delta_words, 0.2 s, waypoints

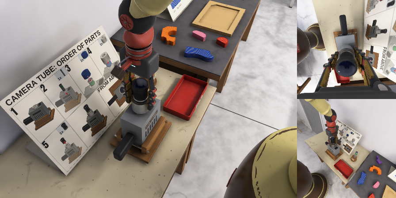R -22 564 490, 0 100 -1, -83 1 56, 57. Camera 756, 0 75 66, 100 0 0

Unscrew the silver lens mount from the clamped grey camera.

R right 0 tipaway 0 close 11
